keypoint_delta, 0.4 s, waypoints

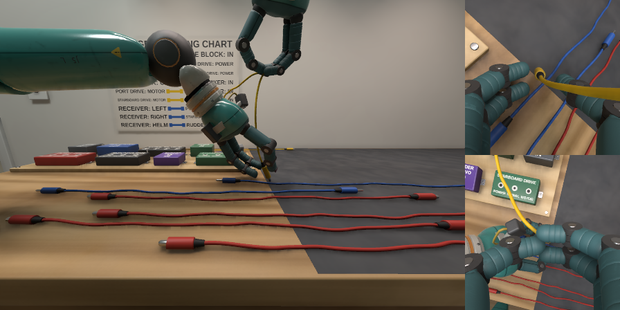R 58 -85 324, -14 91 39, 96 4 27, 0, tips 0 -6 129, 12 3 130, -12 4 131. L 58 89 296, 64 75 16, 57 -33 -75, 26, tips 0 22 146, 12 -21 146, -12 -21 147. Base. Head 0 13. Camera 124, 0 22 98, 100 0 0

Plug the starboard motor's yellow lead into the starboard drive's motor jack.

R500500500496500499504500501t500505497i500497498m500497498 L503505498495502508501498500t500496500i500504500m500505500 B500500500 E498499
